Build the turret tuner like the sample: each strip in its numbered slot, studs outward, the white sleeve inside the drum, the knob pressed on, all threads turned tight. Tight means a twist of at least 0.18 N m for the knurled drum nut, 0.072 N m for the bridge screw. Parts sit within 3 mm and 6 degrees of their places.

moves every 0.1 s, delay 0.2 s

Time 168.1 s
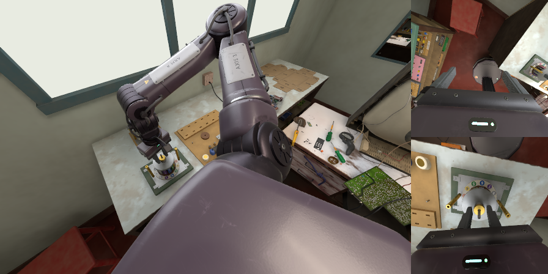C550 R458629326500600500442500419033e518526354 L386573241500600500544500590110e427497176 E437550

hold
hold
R501499499500476500500
R501499499500453500500
R500499499500445500500
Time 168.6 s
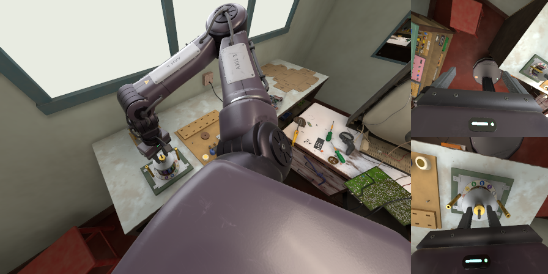C550 R458629326500600500446500416033e518526354 L386573241500600500544500590110e427497176 E437550

R501499499500445500500e497495498
R501499499500445500500
R501500499500444500500
R501500499500444500500
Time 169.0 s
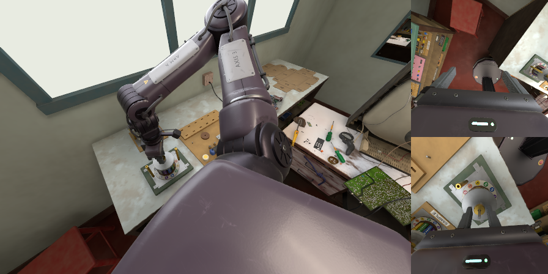C550 R458629326500600500525500403033e518523353 L386573241500600500544500590110e427497176 E437550

R500499499500445500500
R501499499500445500500
R501499499500445501500e497494496
R501499499500444501500
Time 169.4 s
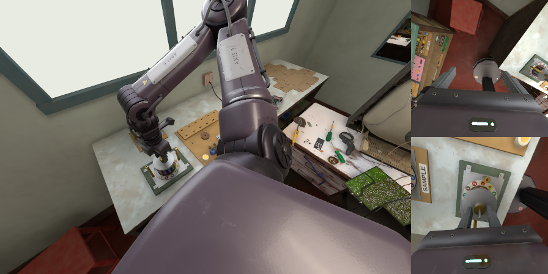C550 R458629326500600500589500454033e516519351 L386573241500600500544500590110e426497176 E437550

R501499500500444500500
R500499499500444500500
R500499499500445500500e496495496
R501499499500445500500e499503501
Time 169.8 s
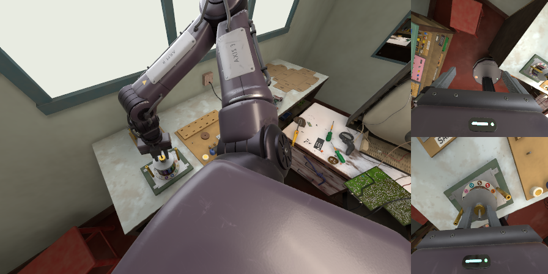C550 R458629326500600500597500526033e515515349 L386573241500600500544500590110e426497176 E437550

R501499499500444501500
R501500500500444501500e497499499
R501499500500445500500e497502501
R501499499500445500500
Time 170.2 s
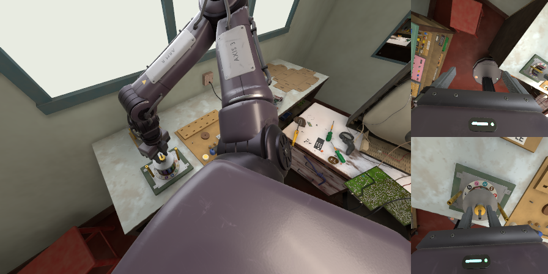C550 R458628326500600500535500594033e515514348 L386573241500600500544500590110e427497176 E437550

R501499499500444500500e498503501
R500499499500445500500
R501500499500445501500e496498498
R501499499500444501500e499502501
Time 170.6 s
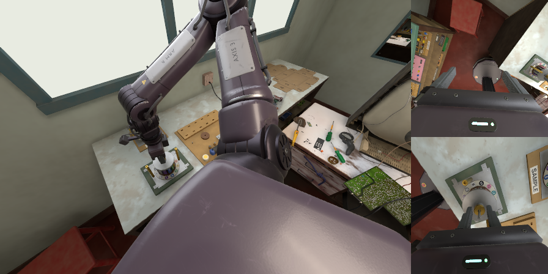C550 R458629326500600499454501589033e515514348 L386573241500600500544500590110e427497176 E437550

R501499499500444500500e498503501
R501499499500445500500
R501499499500448500467e497500500
R500499499500462500500
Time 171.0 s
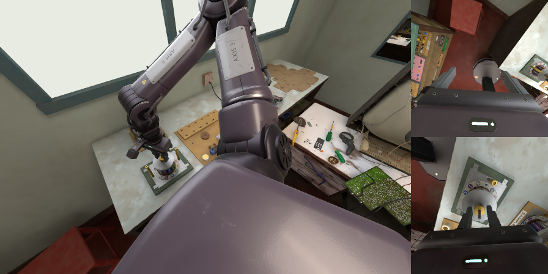C550 R458629326500600500403500525033e515514348 L386573241500600500544500590110e426497176 E437550

R500500499500478500500e498503502
hold
R501499499500498500500
R500499499
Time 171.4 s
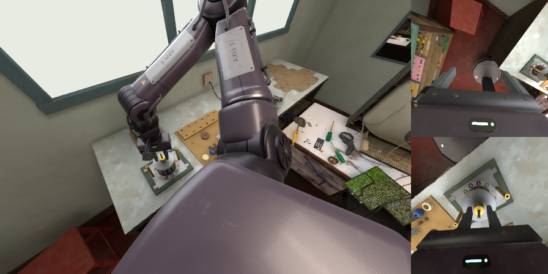C550 R458629326500600500403500478033e515514348 L386573241500600500544500590110e427497176 E437550

hold
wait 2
R500499499500523500500
R500499499500547500500
R500499499501555500500
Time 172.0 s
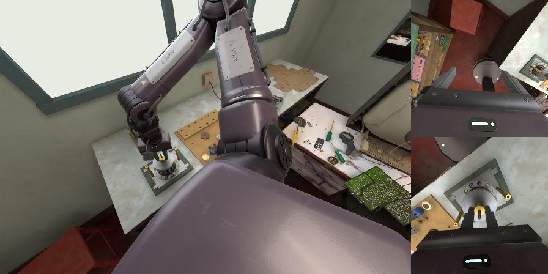C550 R458629326501600500402501480025e515515348 L386573241500600500544500590110e426497176 E437550

R500499499501555500500
R500499499500556500500e502511506
R500499499500556500500
R500499499500555500500
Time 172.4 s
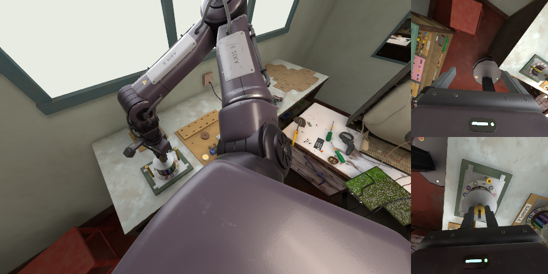C550 R458629326500600500419500558025e516518350 L386573241500600500544500590110e426497176 E437550

R500499499500555500500
R500499499500556500500e501510504
R500499499500556500500
R500499499500555500500
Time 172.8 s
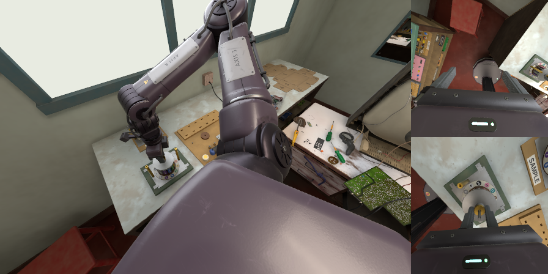C550 R458629326500600500489500599025e517521352 L386573241500600500544500590110e426497176 E437550

R500499499500555500500
R500499499500556500500
R500499499500556500500e497500500
R500499499500555500500
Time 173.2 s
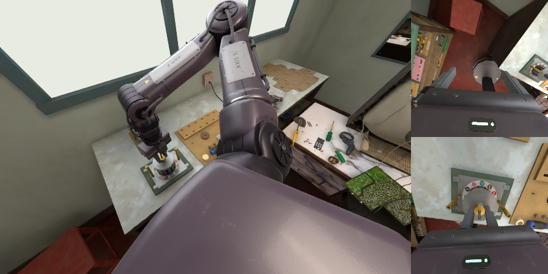C550 R458629326500600500567500574025e518524354 L386573241500600500544500590110e426497176 E437550

R500499499500555500500
R500499499500556500500
R500499499500556500500e496496498
R500499499500555500500
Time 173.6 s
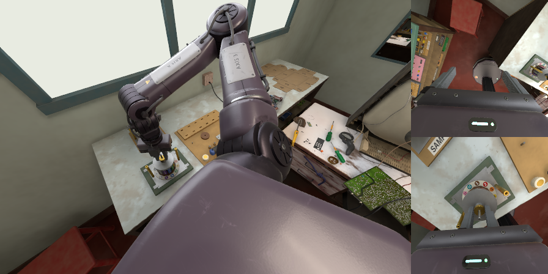C550 R458629326500600500600500500025e519526354 L386573241500600500544500590110e426497176 E437550

R500499499500555500500
R500499499500556500500e497499499
R500499499500556499500
R500499499500556499500
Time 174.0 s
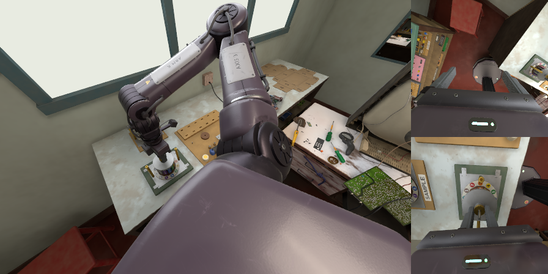C550 R458629326500600500567500425025e519526354 L386573241500600500544500590110e426497176 E437550

R500499499500556500500
R500499499500555501500
R500499499500552501510
R500499499500538500508
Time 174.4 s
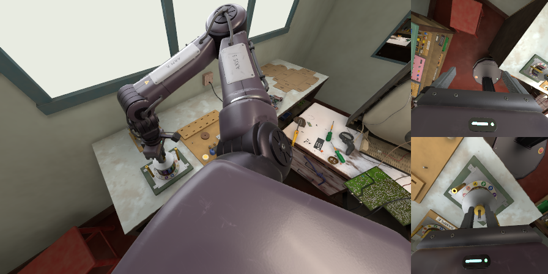C550 R459629326501600500488500401025e518526354 L386573241500600500544500590110e426497176 E437550

R500499499500522500500
hold
R501500499500502500500
hold
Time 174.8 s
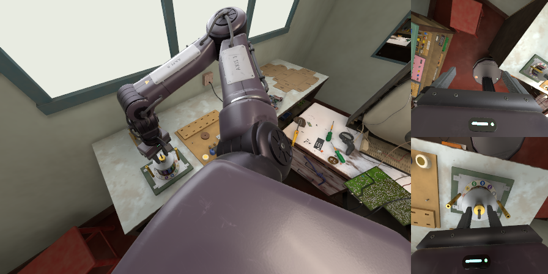C550 R458629326500600500443500418035e519527355 L386573241500600500544500590110e426497176 E437550

hold
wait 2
R501499499500477500500e496490496
R501499499500454500500
R501499499500445500500
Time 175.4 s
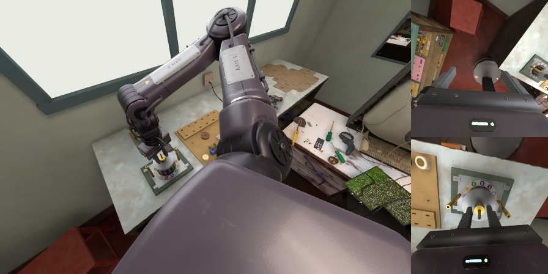C550 R458629326500600500443500418033e519527355 L386573241500600500544500590110e426497176 E437550

R501499499500445500500
R500499499500444501500
R501499499500444501500
R501499499500444500500
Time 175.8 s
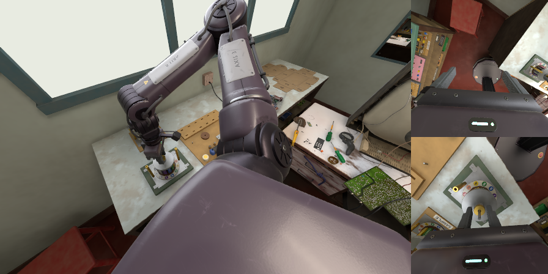C550 R458629326501600500515500401033e517522353 L386573241500600500544500590110e427497176 E437550

R501499499500445500500e495496497
R500499499500445500500
R500499499500445500500e496496498
R501499499500445501500
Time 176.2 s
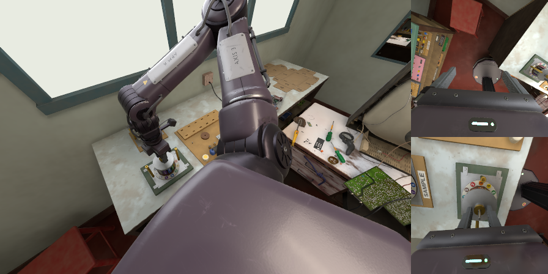C550 R458629326500600500578500437033e516519351 L386573241500600500544500590110e426497176 E437550

R501500499500444501500
R501499499501444500500
R501499499501445500500
R501499499500445500500e497497497
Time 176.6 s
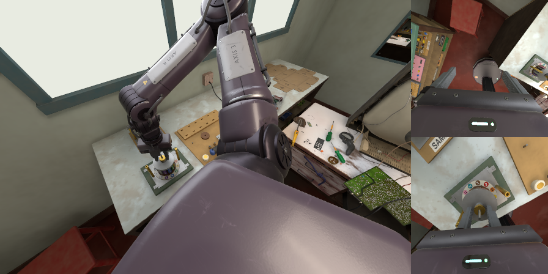C550 R458629326500600500597500526033e516516349 L386573241500600500544500590110e426497176 E437550

R501499500500444500500e501506504
R500499500500445500500
R501500500500445500500e496497498
R501500499500444500500e500503502
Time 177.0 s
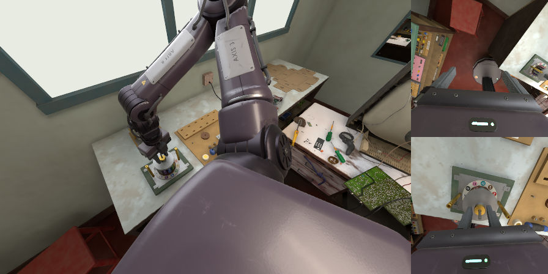C550 R458629326500600500545500589033e515515349 L386573241500600500544500590110e427497176 E437550

R500499498500444500500
R501499499500445500500e498500500
R501499499500444500500e500503502
R501499499499445500500
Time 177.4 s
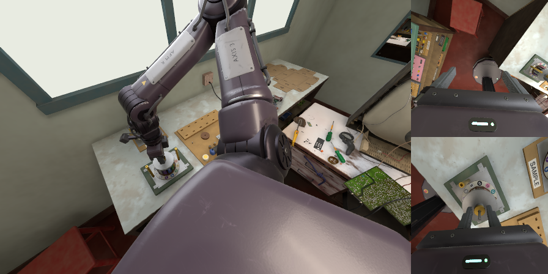C550 R458629326500600500464500593033e514514348 L386573241500600500544500590110e427497176 E437550

R501499500500445500500e497500499
R501499500500444500500e498502501
R501500499500447500467
R501499499500462500500
